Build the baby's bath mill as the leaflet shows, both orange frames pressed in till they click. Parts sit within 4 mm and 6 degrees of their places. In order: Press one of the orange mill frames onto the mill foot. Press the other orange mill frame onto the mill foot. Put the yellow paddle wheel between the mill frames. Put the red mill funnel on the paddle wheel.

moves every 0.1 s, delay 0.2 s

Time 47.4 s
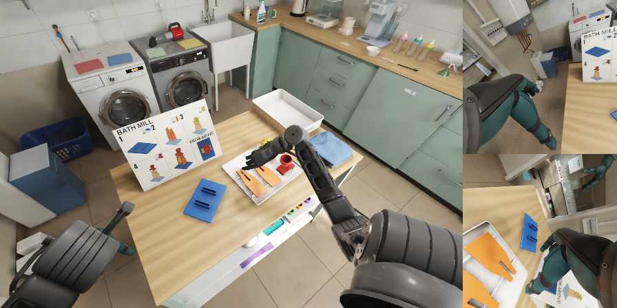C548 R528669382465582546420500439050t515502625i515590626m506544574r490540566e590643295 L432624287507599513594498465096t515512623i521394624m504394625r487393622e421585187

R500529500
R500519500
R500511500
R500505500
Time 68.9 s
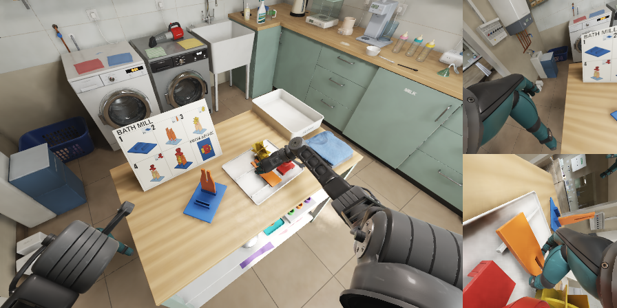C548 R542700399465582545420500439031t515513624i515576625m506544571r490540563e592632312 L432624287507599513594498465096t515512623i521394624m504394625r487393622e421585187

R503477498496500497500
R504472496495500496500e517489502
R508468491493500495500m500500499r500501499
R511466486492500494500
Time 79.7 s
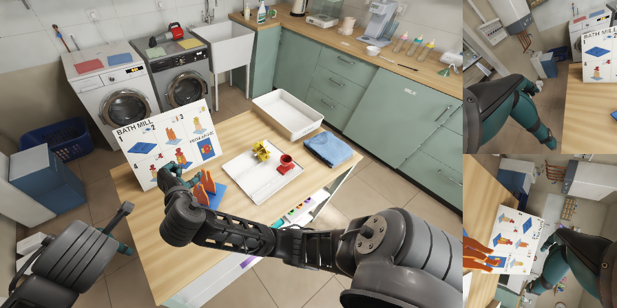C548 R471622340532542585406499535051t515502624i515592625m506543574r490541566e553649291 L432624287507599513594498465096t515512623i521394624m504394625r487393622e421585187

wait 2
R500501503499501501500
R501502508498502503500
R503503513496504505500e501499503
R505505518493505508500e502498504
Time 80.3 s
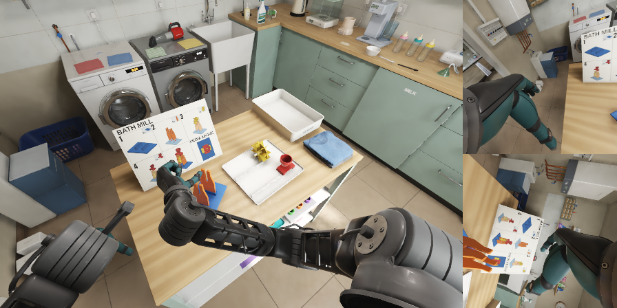C548 R471622340532542585407499536051t515502624i515592625m506543574r490541566e553649291 L432624287507599513594498465096t515512623i521394624m504394625r487393622e420585187

R507507524491507510500e501498504
R509508529490509512500e501499504
R511509533488511515500e501499504
R514509536487513518500e502498505
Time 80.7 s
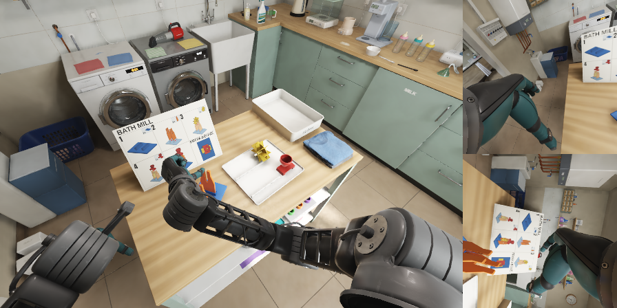C548 R473625347533553578410493543051t515502624i515592625m506543574r490541566e553648292 L432624287507599513594498465096t515512623i521394624m504394625r487393622e421585187

R517509539485515521500e502498505
R521509542485516523500e503498506
R524508544484518526500e503498506
R528508544483520528500e504498506
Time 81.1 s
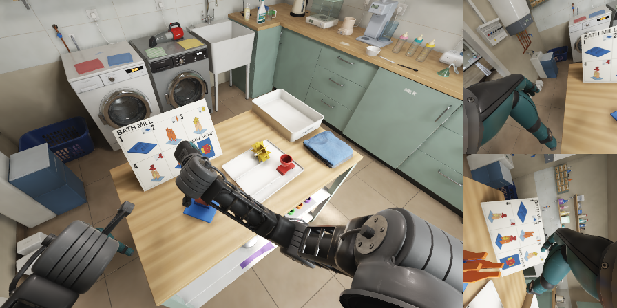C548 R478629361529574560423481561051t515502624i515592625m506543574r490541566e554648294 L432624287507599513594498465096t515512623i521394624m504394625r487393622e421585187

R531506544483522530500e504498506
R535504544483523532500e505498506
R540502544483523533500e506498506
R545500543484522533500e507498507
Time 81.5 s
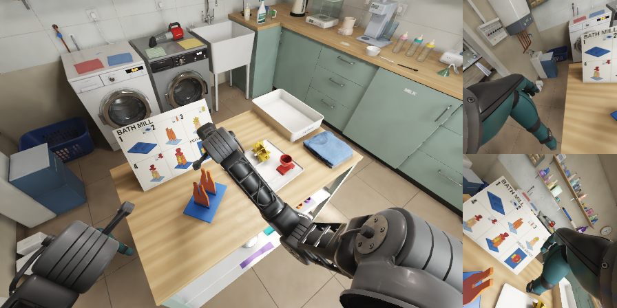C548 R489633378508594534453474584051t515502624i515592625m506543574r490541566e555647297 L432624287507599513594498465096t515512623i521394624m504394625r487393622e421585187

R549500541485519530500e509498508
R554501538488513525500e512496510
R559500535492504517500e516495512
R561498530498493509500e520493514
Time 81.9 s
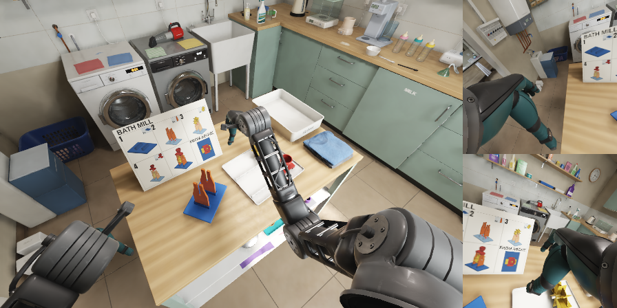C548 R505634395470595514493483598051t515502624i515592625m506543574r490541566e558646300 L432624287507599513594498465096t515512623i521394624m504394625r487393622e421585187

R557494524504486503500e521492515
R549492518508483499500e520491514
R540491513511482497500e517492512
R535489511513483496500e515492511
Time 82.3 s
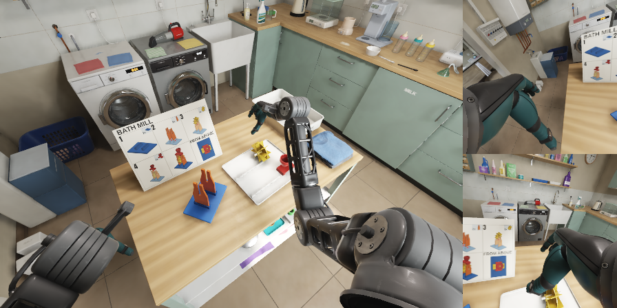C548 R529632408454589507489487599051t515502624i515592625m506543574r490541566e566643305 L432624288507599513594498465096t515512623i521394624m504394625r487393622e420585187

R531488510513485496500e514492510
R528487508513487496500e512492509
R525487507513488497500e511493507
R522488506512490497500e510494506
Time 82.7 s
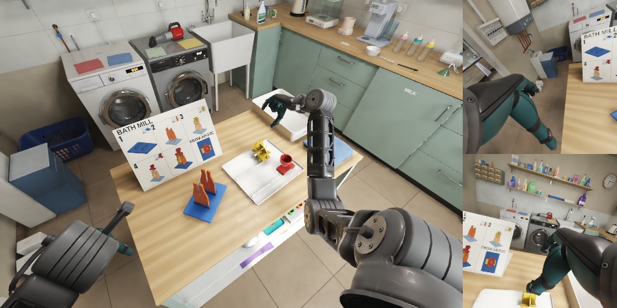C548 R545628413457589511465472590051t515502624i515592625m506543574r490541566e572640310 L432624287507599513594498465096t515512623i521394624m504394625r487393622e421585187

R519489505511492498500e508495505
R516490504510493498500e506496504
R512492503508495499500
R509494502505497499500
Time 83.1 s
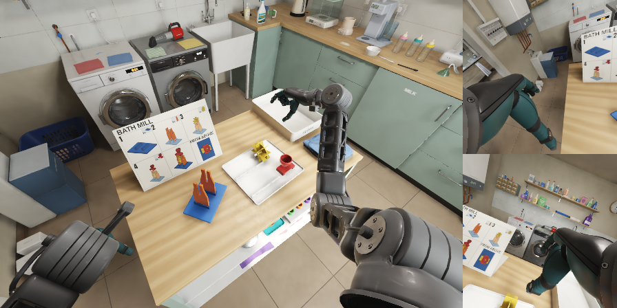C548 R554623415458588521451459577051t515502624i515592625m506543574r490541566e576637313 L432624287507599513594498465096t515512623i521394624m504394625r487393622e420585187

R505496501503498499500
hold
hold
hold
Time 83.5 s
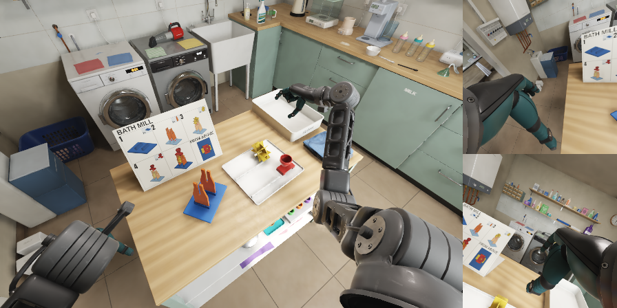C548 R558620417458587526446453570051t515502624i515592625m506543574r490541566e578636314 L432624287507599513594498465096t515512623i521394624m504394625r487393622e420585187

R500504500t500502500i500498500
R500509500t501509501i501492501m500500499r500500499
R499519500t500505500i500497500m500500501r500499500
R499527501t500511500i500490500m500500498r500500498
R498538501t500497499i500502499m500500501r500500501
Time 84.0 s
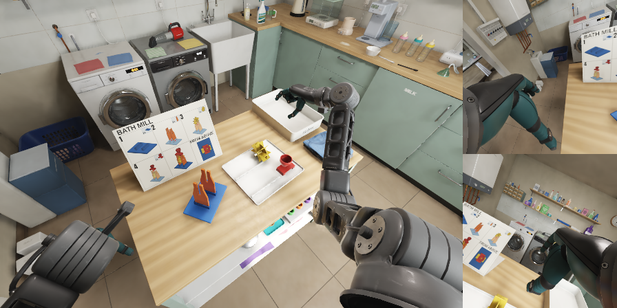C548 R558622417458587526446453570047t515504624i515589626m506543574r490541566e578636313 L432624287507599513594498465096t515512623i521394624m504394625r487393622e421585187

R499545500t500495500r500500501
R498550500
R498551500
R498550501
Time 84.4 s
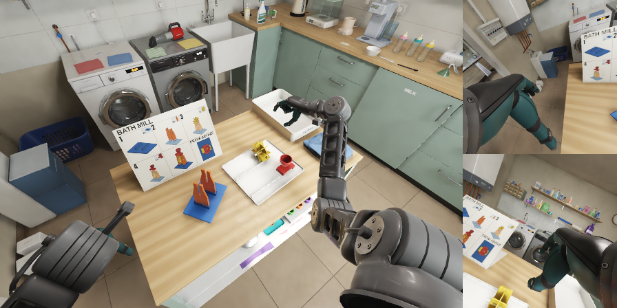C548 R558636417458587526446453570043t515507624i515587625m506543574r490540566e576640308 L432624287507599513594498465096t515512623i521394624m504394625r487393622e421585187

R499549500
R499545500e492504495
R499542500500500500500
R499534501
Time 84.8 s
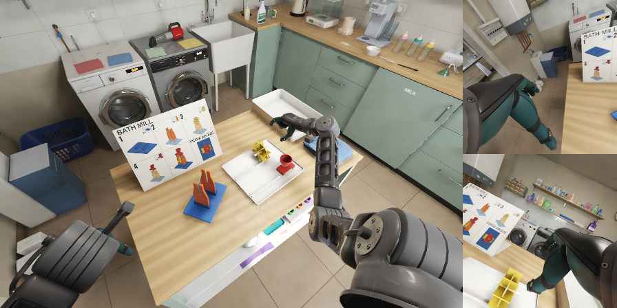C548 R557657417458587526446453570047t515504625i515589625m506543574r490540566e574643304 L432624287507599513594498465096t515512623i521394624m504394625r487393622e421585187

R500527501
R501517500
R500510500
R500505500
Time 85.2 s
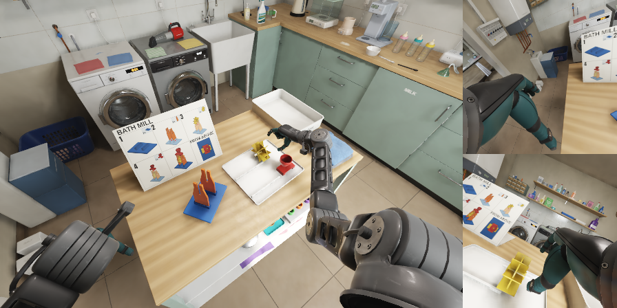C548 R557672417458587526446453570047t515504625i515589625m506543574r490540566e572644303 L432624287507599513594498465096t515512623i521394624m504394625r487393622e421585187

hold
hold
R500500500
hold
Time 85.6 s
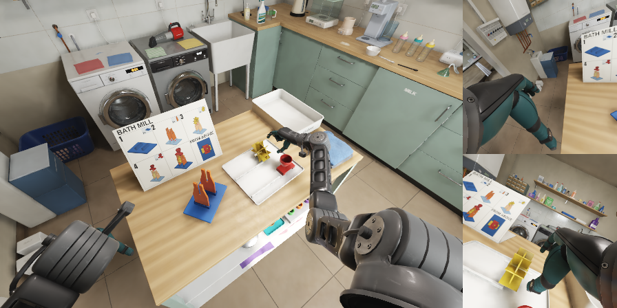C548 R557675417458587526446453570047t515504625i515589625m506543574r490540566e572644303 L432624287507599513594498465096t515512623i521394624m504394625r487393622e421585187

hold
R496497497
R491495493500501501500
R483495488
R479496485500501500500
R481500486501501500500
R487504490
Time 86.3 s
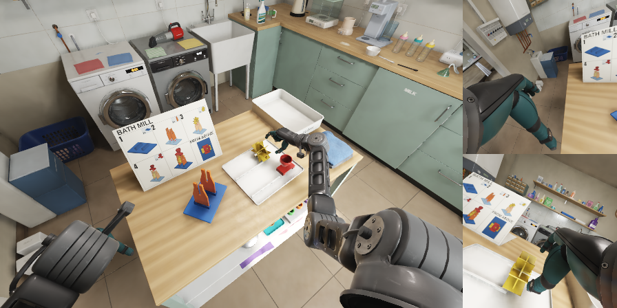C548 R553673415458587526447453571047t515504625i515589625m506543574r490540566e570645300 L432624287507599513594498465096t515512623i521394624m504394625r487393622e421585187

R493504495
hold
hold
hold
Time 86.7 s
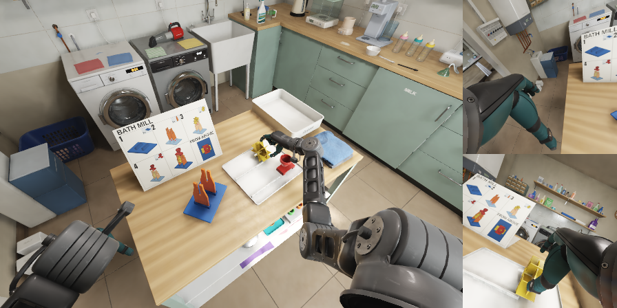C548 R547674411458587527448452571047t515504625i515589625m506543574r490540566e567648294 L432624287507599513594498465096t515512623i521394624m504394625r487393622e421585187

R499503501t500504500i500493501
R498507502
R496512502t500504500i500494500
R494517502t500504500i500497500
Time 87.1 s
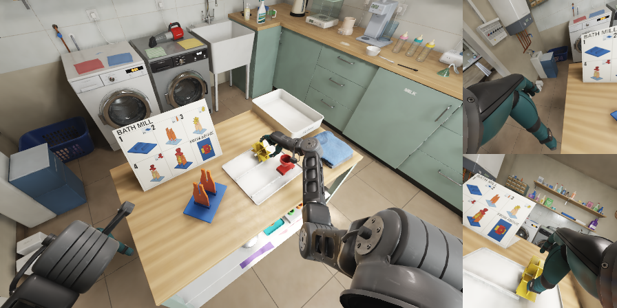C548 R547675411458587527448452571043t515506625i515585626m506543574r490540566e567648294 L432624287507599513594498465096t515512623i521394624m504394625r487393622e421585187

R494518502i500496500
R496516502t500503500i500495500
R498512502t500504500i500495500
R498507502t500504500i500494500
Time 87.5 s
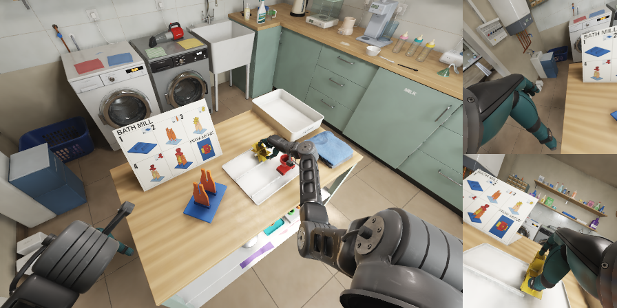C548 R545681412458586527448452571036t515510625i515579626m506543574r490540566e566648295 L432624287507599513594498465096t515512623i521394624m504394625r487393622e421585187

R499503501t500504500i500494500
Rt500504500i500494500
Rt500504500i500494500
Rt500505500i500494500
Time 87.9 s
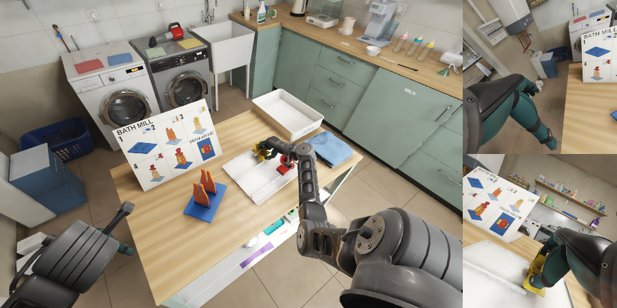C548 R544684412458586527448452571028t515515625i515572626m506543574r490540566e565647296 L432624287507599513594498465096t515512623i521394624m504394625r487393622e421585187

Rt500505500i500494500
Rt500505500i500494500
Rt500503499i500495498
Rt501508498i501491497m500500498r500500498
Rt501512498i502488496m500500497r500500497
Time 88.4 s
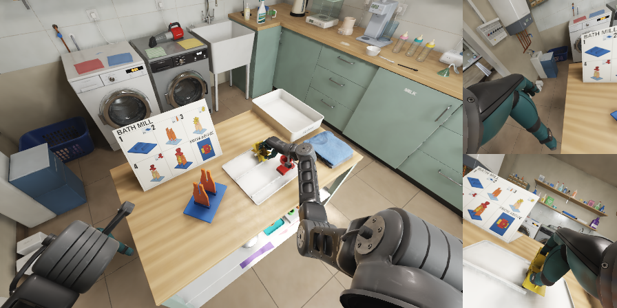C548 R544684412458586527448452571021t515519625i515567626m506543574r490540566e565647296 L432624287507599513594498465096t515512623i521394624m504394625r487393622e421585187

Rm500500497r500500497
Rt500511498m500500497r500500497
Ri501489497m500500497r500500497
Rm500500497r500500497
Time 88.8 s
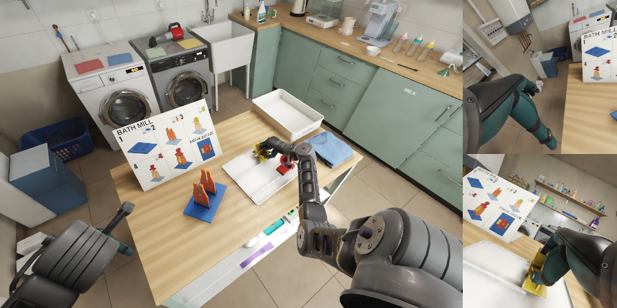C548 R544684412458586527448452570017t516522624i516564625m506544572r490540563e565647296 L432624287507599513594498465096t515512623i521394624m504394625r487393622e421585187

hold
Rt501508499m500500497r500501497
R500501499
hold
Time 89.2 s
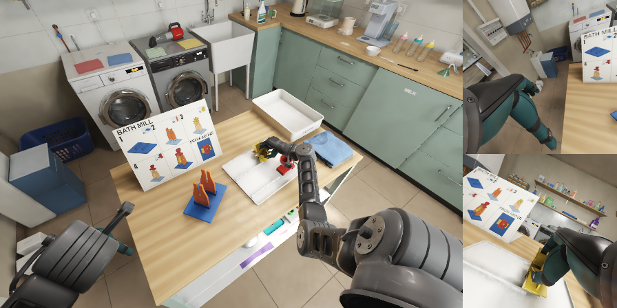C548 R544684412458586528448452570016t515523624i516564625m506544568r490540560e565647296 L432624287507599513594498465096t515512623i521394624m504394625r487393622e421585187

Rm500500497r500501498
R500501499
hold
Rm500501499r500501499
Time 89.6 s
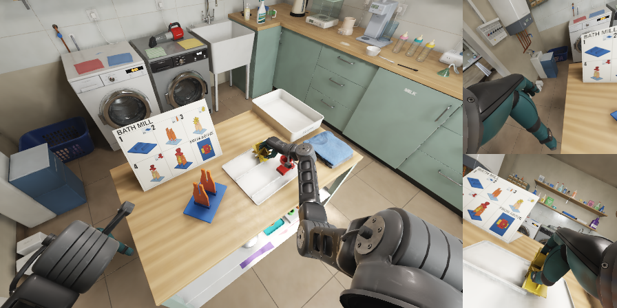C548 R544684412458586528448452570016t515523624i516564625m506544565r490542557e565647296 L432624287507599513594498465096t515512623i521394624m504394625r487393622e421585187

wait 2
R500499500
R500496500
R500490500e497500500
R500483500
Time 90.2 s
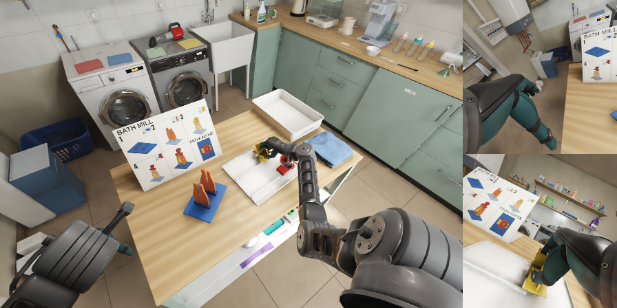C548 R544684412458586527448452571017t515523624i515564625m506545563r490543556e565647296 L432624287507599513594498465096t515512623i521394624m504394625r487393622e421585187

R497475498500499501500t500509498i501492498
R493469493500498501500
R485466485501496502500
R475466476502494503500i501491498
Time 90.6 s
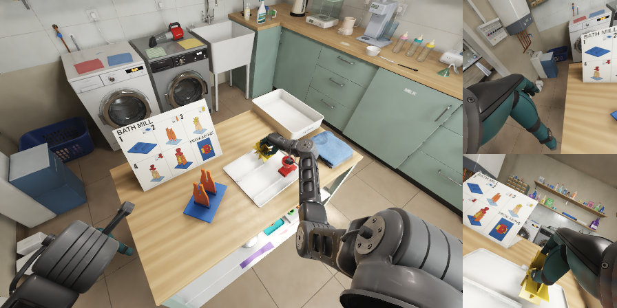C548 R543676411457586527447452570013t515525624i516560624m506545563r490543556e565648295 L432624287507599513594498465096t515512623i521394624m504394625r487393622e421585187

R469467470502492504500
R467467467502492504500e488506480
R466467467503491504500e486505481
R464469466503491505500
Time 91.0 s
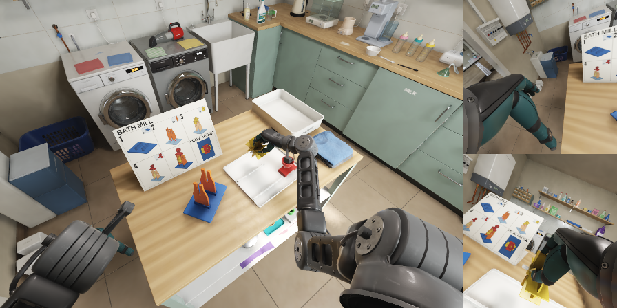C548 R533662401452584525444448564013t515525624i516560625m506545563r490543556e563650289 L432624287507599513594498465096t515512623i521394624m504394625r487393622e421585187

R464472466503491505500
R464474465503490505500e507503483
R463475465503489505500e525503485
R464476464503489505500e535502488
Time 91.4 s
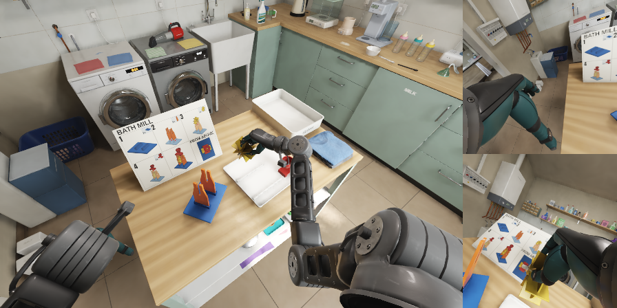C548 R517649387444580523440442554013t515525624i516560625m506545563r490543556e557652281 L432624287507599513594498465096t515512623i521394624m504394625r487393622e421585187

R463477464503490506500e537500492
R462478464503490506500e537497497
R463483465504490506500e536494502
R465489467504490506500e535492506
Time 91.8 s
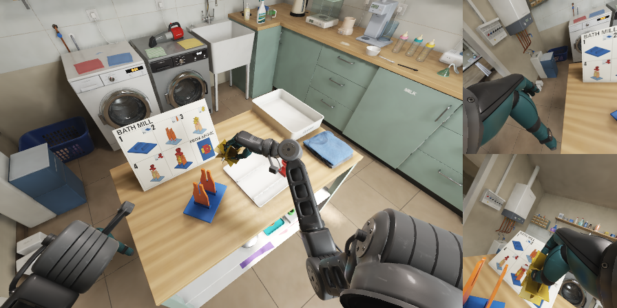C548 R501639372436575517437435542013t515524624i516560625m506545563r490543556e570652276 L432624287507599513594498465096t515512623i521394624m504394625r487393622e421585187

R469497471503491505500e530492508
R475503476502493504500e517495504
R482505483501495503500
R489505489501497502500
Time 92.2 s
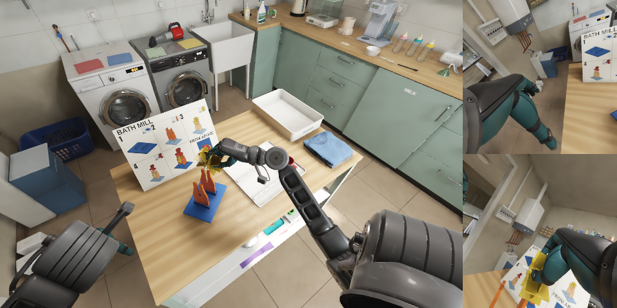C548 R487635358429569512436429531013t515524624i516560625m506545563r490543556e584650277 L432624287507599513594498465096t515512623i521394624m504394625r487393622e420585187

R494503495501498501500
R498501498
hold
hold
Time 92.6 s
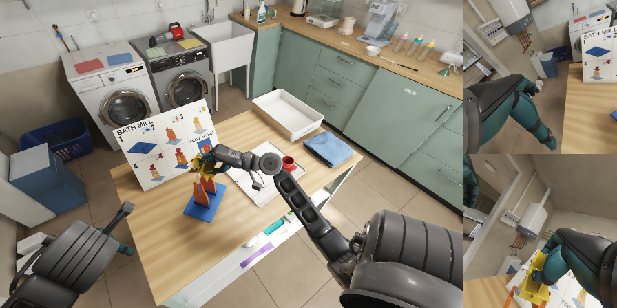C548 R483637354427568510437428527013t515524624i516560625m506545563r490543556e584650277 L432624287507599513594498465096t515512623i521394624m504394625r487393622e421585187

R500500500
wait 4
R500499501
hold
hold
hold
R498503500501500501500e503499500
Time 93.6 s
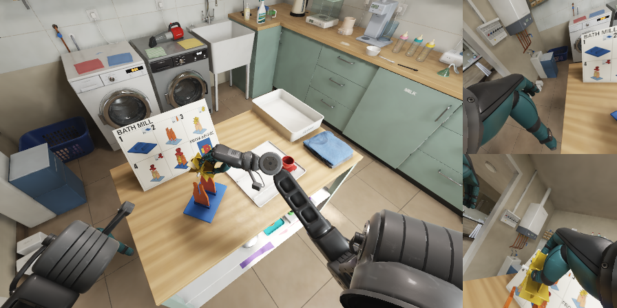C548 R483637354427568510437428527013t515524624i516560625m506545563r490543556e584650277 L432624287507599513594498465096t515512623i521394624m504394625r487393622e421585187

R497507500502501501500e506498500
R496513499503502502500e508498498
R495518499503503503500e504500493
R495521499502502502500t501508499i501493498e505499495
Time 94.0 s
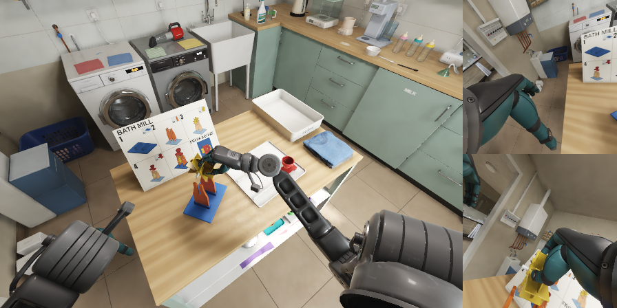C548 R482639354426567511438426526013t515524624i516560625m506545563r490543556e585649277 L432624287507599513594498465096t515512623i521394624m504394625r487393622e421585187

R497520500501501501500e508497500
R500515501e507498502
R501509500e503500500
R500504499
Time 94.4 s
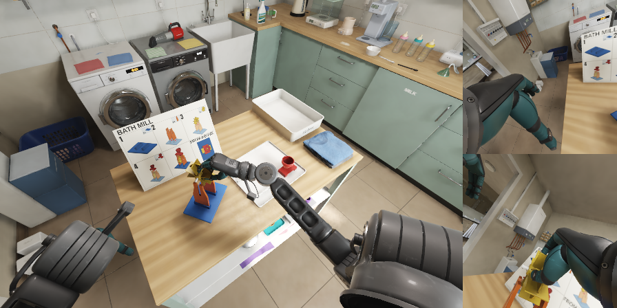C548 R480647354425564515440424526013t515524624i516560625m506545563r490543556e588649276 L432624288507599513594498465096t515512623i521394624m504394625r487393622e421585187

R500502500
hold
hold
hold
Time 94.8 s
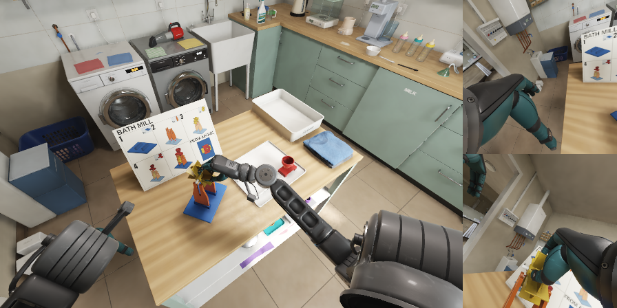C548 R480648354425564515440424526013t515524624i516560625m506545563r490543556e589648276 L432624287507599513594498465096t515512623i521394624m504394625r487393622e421585187

hold
R500501500501500500500
R500502500
R500504500501500500500
R500508500
R499512500
R499515500
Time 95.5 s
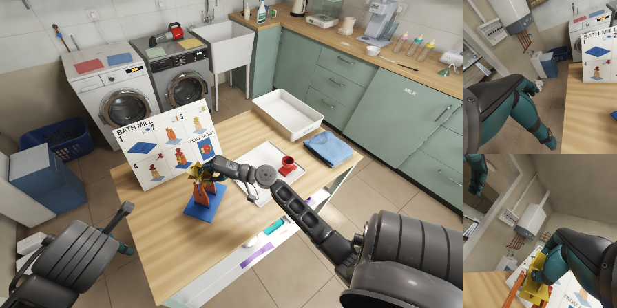C548 R480649354425564516440424525013t515524624i516560625m506545563r490543556e588649275 L432624287507599513594498465096t515512623i521394624m504394625r487393622e420585187

R500517500e502499501
R500520500t500510498i501492498e506497504
R501523500e502499501
R500524500
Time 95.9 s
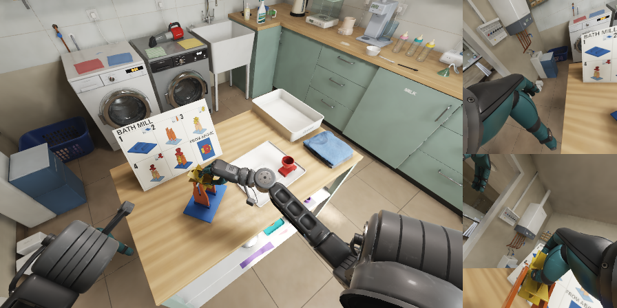C548 R480655354425564516440424524012t516525624i516559625m506545563r490543556e588649274 L432624287507599513594498465096t515512623i521394624m504394625r487393622e421585187

R500524499e496502498
R500523500e500500502
R501521501500500499500e499500502
R500515501e496501499
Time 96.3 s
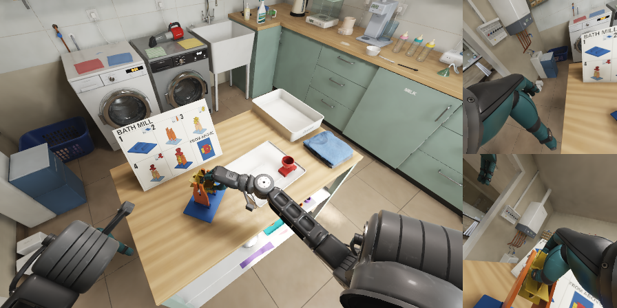C548 R480665354425564516440424524011t515526624i516559625m506545563r490543556e587649274 L432624287507599513594498465096t515512623i521394624m504394625r487393622e421585187

R500509500e497501499
R500504500e501499501
R500502500e504498504
Re504499503
